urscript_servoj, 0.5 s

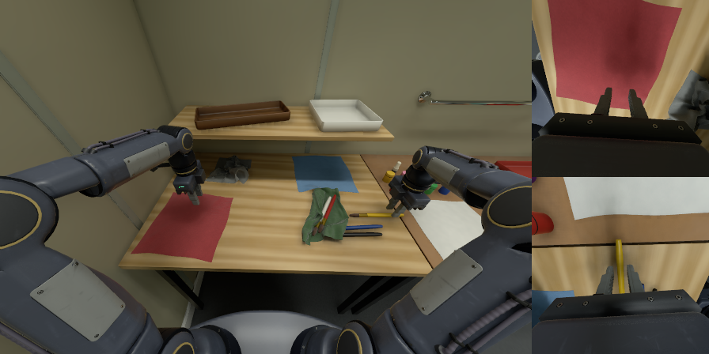R joints 18 20 -9 82 -16 70 -114, 443 -454 37, 0 0 -100, -100 -3 0, 24. L joints -2 18 6 89 -22 77 -76, 459 233 91, 0 0 -100, 100 0 0, 30. Torso joints 309. Base. Head 0 42. Camera 56 -1 549, 74 0 -67, 0 -100 0
servoj([0.3208, 0.3454, -0.1509, 1.4266, -0.2763, 1.2241, -1.9879]) # right
rq_move(200) # right
servoj([-0.0388, 0.3065, 0.1116, 1.5595, -0.3887, 1.3468, -1.3218]) # left
rq_move(185) # left
set_torso([0.309])
set_base([0.000, 0.000, 0.0000])
set_head([-0.0012, 0.7347])

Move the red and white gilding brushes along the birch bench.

servoj([0.2565, 0.3206, -0.1044, 1.4479, -0.3063, 1.2645, -2.0333]) # right
rq_move(154) # right
set_base([0.000, 0.000, -0.0001])
set_head([-0.0012, 0.7361])
